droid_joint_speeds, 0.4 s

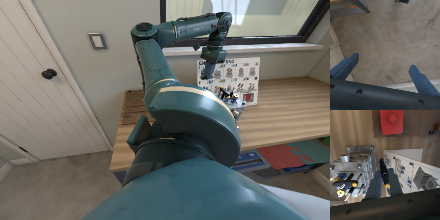R joints 121 51 57 90 -110 -97 -1, -45 -652 232, -1 1 -100, 54 -84 -1, 16. L joints 114 18 -99 80 -67 93 -119, 488 52 224, 0 0 -100, 0 100 0, 110. Torso joints 367. Base. Head -77 40. Camera 48 -83 455, 17 -75 -64, -98 -22 0

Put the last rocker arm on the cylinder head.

[0.28, 0.08, -0.30, 0.12, -0.12, 0.05, -1.48, 1.00, 0.00, 0.00, 0.00, 0.00, 0.00, 0.00, 0.00, 0.00, 0.000, 0.000, 0.000, 0.000, 0.00, 0.00]
